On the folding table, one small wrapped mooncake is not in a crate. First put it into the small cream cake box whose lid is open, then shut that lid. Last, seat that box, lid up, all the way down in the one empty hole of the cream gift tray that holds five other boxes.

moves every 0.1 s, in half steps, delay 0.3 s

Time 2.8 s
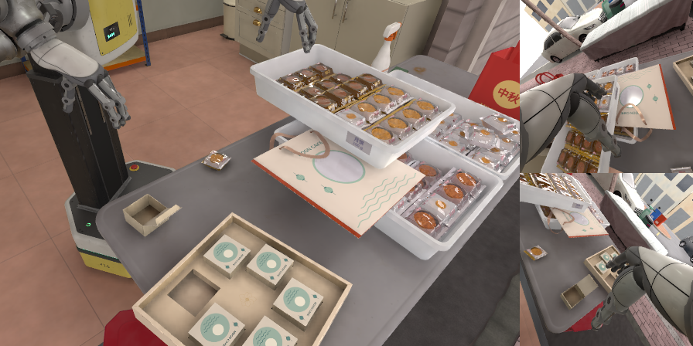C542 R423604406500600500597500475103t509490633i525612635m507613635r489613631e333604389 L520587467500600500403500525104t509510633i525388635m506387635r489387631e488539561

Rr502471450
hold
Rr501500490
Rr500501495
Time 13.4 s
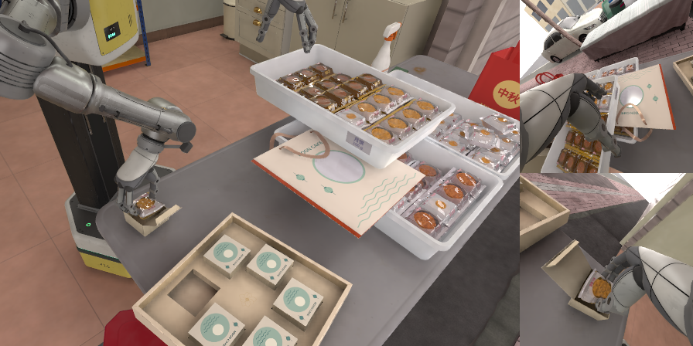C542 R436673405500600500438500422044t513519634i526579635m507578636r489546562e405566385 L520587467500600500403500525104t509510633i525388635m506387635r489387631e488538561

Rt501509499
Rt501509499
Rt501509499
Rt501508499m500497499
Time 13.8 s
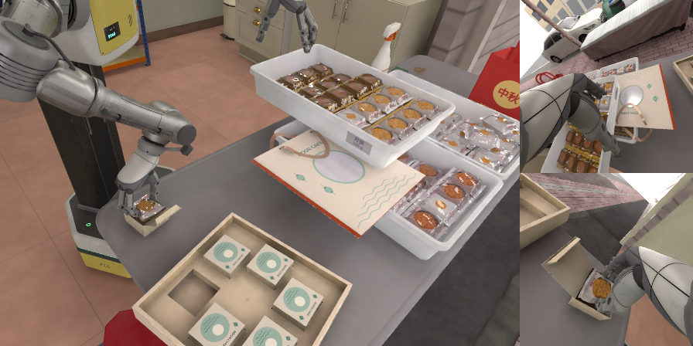C542 R436674405500600500438500422043t513519634i526579635m506578635r489546562e406568385 L520587467500600500403500525104t509510633i525388635m506387635r489387631e488538561

Rt500503500i500502500m500502500r500499503
Rt499496500i500509500m500509500r500499506
Rt499493500i500511500m500511500r500499506
Rt499493499i499509499m500510499r500499506
Ri500505500r500499505
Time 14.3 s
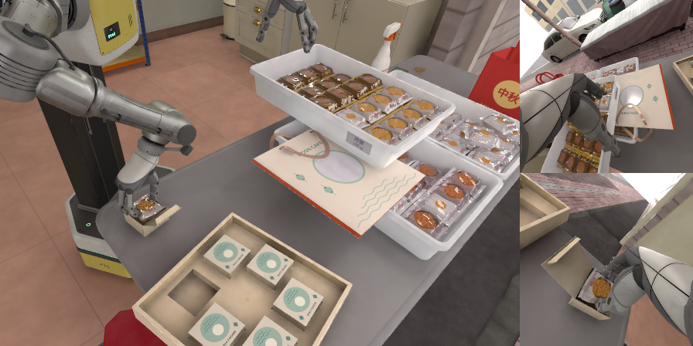C542 R436674405500600500438500422045t513518634i526580636m507579636r489545562e406568385 L520587467500600500403500525104t509510633i525388635m506387635r489387631e488538561

Rt500498500i500501500m500502500
Rr500500501
Rm500499500
hold
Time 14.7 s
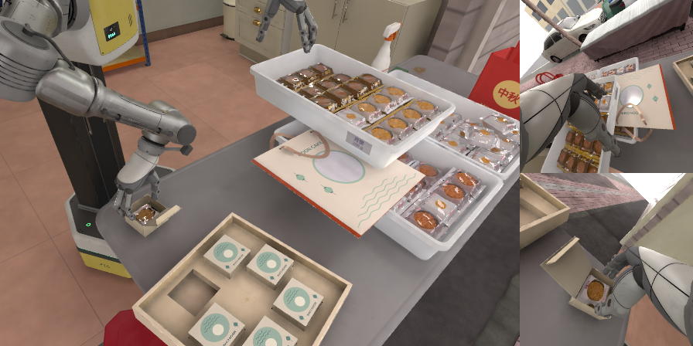C542 R436674405500600500438500422064t512511634i525591635m507591635r489544570e406568385 L520587467500600500403500525104t509510633i525388635m506387635r489387631e488538561

hold
R501486502t500497500i500503500m500503500
R507470503t499494500i500507500m500507500
R528456504504500500500t499491500i500510500m500510500e506472506
R555446506507500500500t498489500i500511500m500511500e514472508
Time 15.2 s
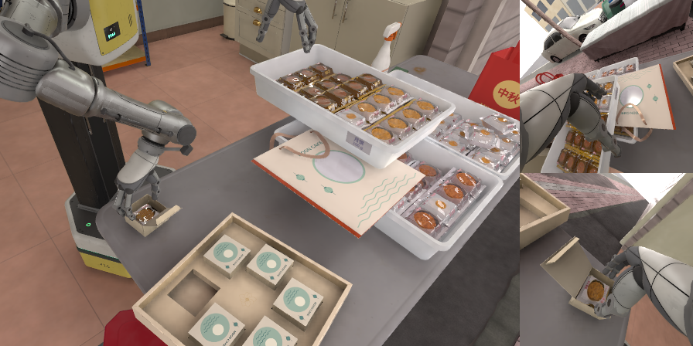C542 R436674405500600500438500422064t512511634i526591635m507591635r489544571e406568385 L520587467500600500403500525104t509510633i525388635m506387635r489387631e488538561

R574440507510500501500t499491500i500508500m500509500e521478511
R582440504511498503500m500505500
R586452488510498505500
R589468470510500505500
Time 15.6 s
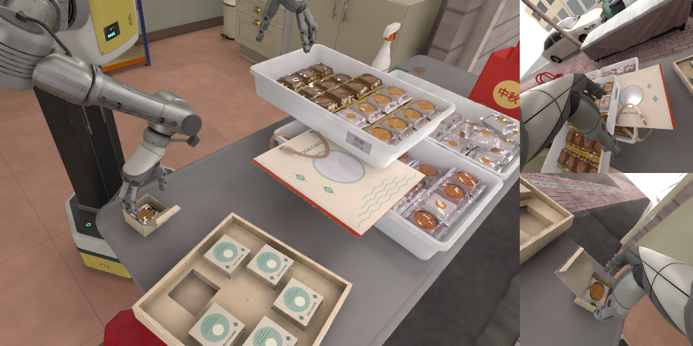C542 R443665406500600503437502422083t511502634i526601636m507601635r489544571e406563386 L520587467500600500403500525104t509510633i525388635m506387635r489387631e488538561

R584490454510500508500
R574512448510500508500
R546538463507500508500
R515558486503500505500
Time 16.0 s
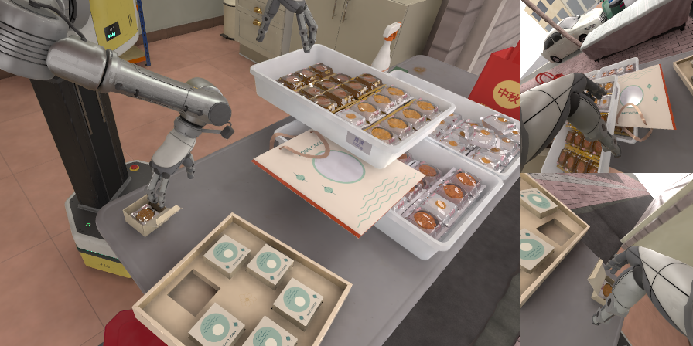C542 R462655403496599511438506422093t510496634i526605635m507605635r489544571e413560389 L520587467500600500403500525104t509510633i525388635m506387635r489387631e488538561

R493550504
R480530514500500500500
R473500521499500498500
R469478523498500497500
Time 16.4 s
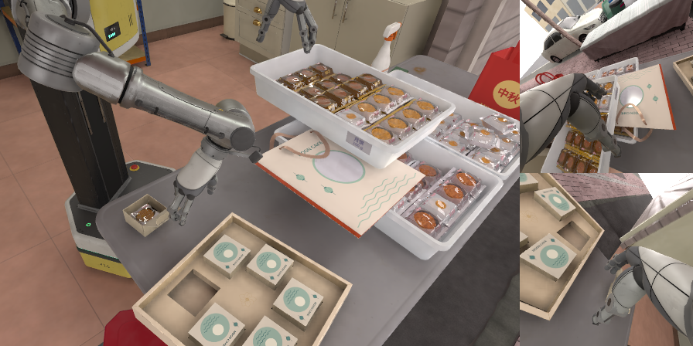C542 R473663396489598518437507423093t510496634i526605635m507606635r489544571e422568392 L520587467500600500403500525104t509510633i525388635m506387635r489387631e488538561

R467470527497500495500e483472494
R465472528495500496500e483476494
R464476529495500496500e483480494
R461482533494500494500e483484494
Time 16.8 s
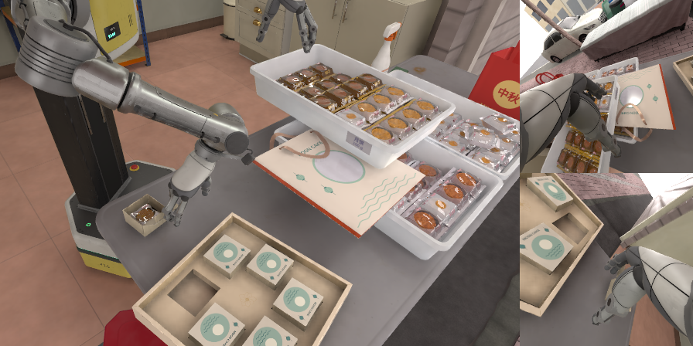C542 R468664399490598517437507423093t510496634i526605635m507606635r489544571e419567391 L520587467500600500403500525104t509510633i525388635m506387635r489387631e488538561

R458490535493500492500e481492492
R453498538493500492500
R449508543493500492500
R449520543495500491500
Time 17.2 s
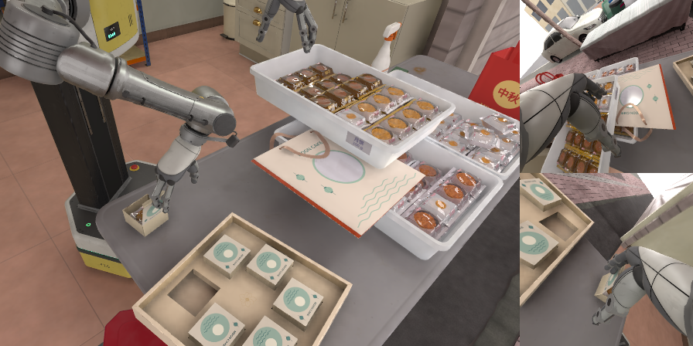C542 R460660405495599513438507422093t510496634i526605635m507606635r489544571e414562389 L520587467500600500403500525104t509510633i525388635m506387635r489387631e488538561

R454530537496500493500
R462536530495502496500
R474538523496500498500
R485534514499500498500
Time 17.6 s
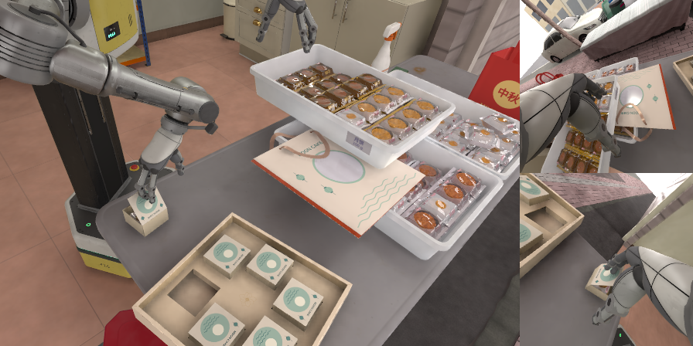C542 R450662414502600508438507422093t510496634i526605635m507606635r489544571e411562387 L520587467500600500403500525104t509510633i525388635m506387635r489387631e488538561

R491528508
R494520506
hold
R499500503
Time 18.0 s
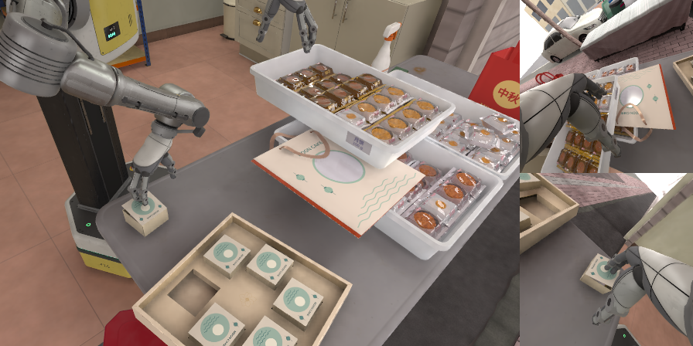C542 R444670418504600505438507422093t510496634i526605635m507606635r489544571e413567388 L520587467500600500403500525104t509510633i525388635m506387635r489387631e488538561

R499500503
hold
R498498501m500500501
R496488498498500501500
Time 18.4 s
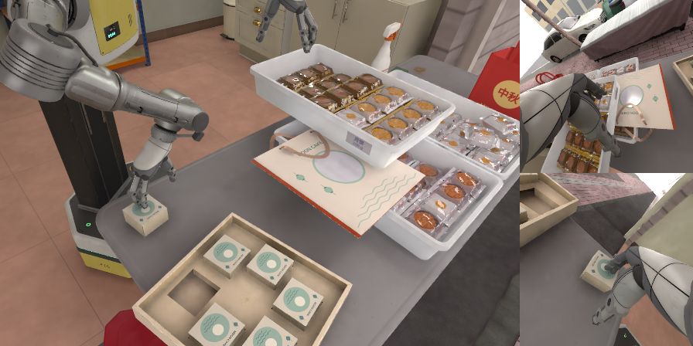C542 R444673419504600505438507422093t510496634i526605635m507606635r489544571e414569388 L520587467500600500403500525104t509510633i525388635m506387635r489387631e488538561

R493478488497500502500
R480484463495500503500
R468496442493500504500e464484487
R470502446495500503500
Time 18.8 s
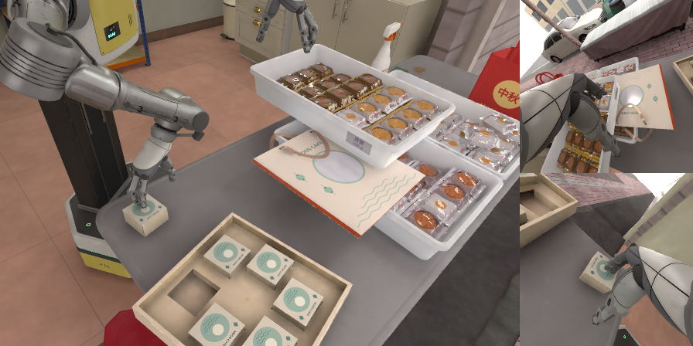C542 R443672418503600504438505422093t510496634i526605635m507606636r489544571e414569388 L520587467500600500403500525104t509510633i525388635m506387635r489387631e488538561

R480500463497500502500
R491498485497500502500
hold
R499498503
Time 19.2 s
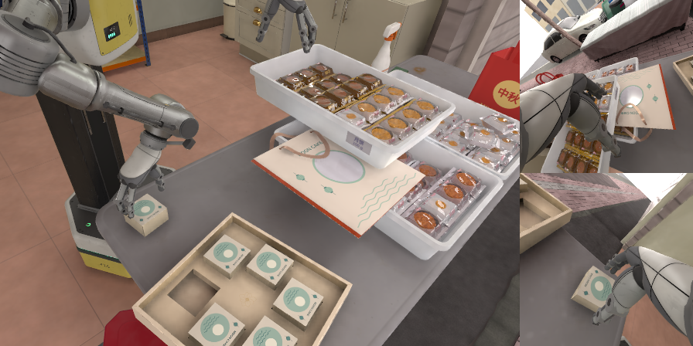C542 R438671407501600501438501422093t510496634i526605635m507606636r489544571e407565385 L520587467500600500403500525104t509510633i525388635m506387635r489387631e488538561

hold
hold
R499506503
R498516504
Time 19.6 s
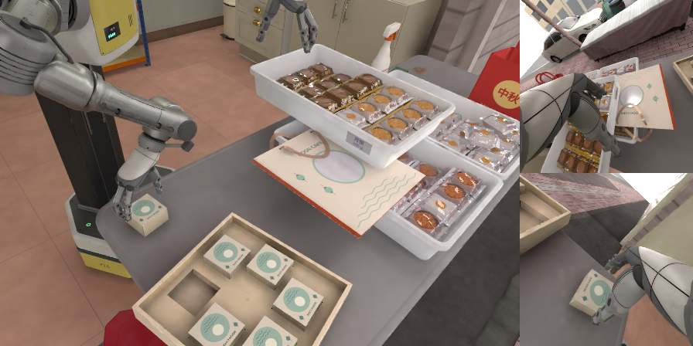C542 R437671405500600500438500422093t510496634i526605635m507606636r489544571e406565385 L520587467500600500403500525104t509510633i525388635m506387635r489387631e488538561

R498524504
R499530503
R498526501
R498518501
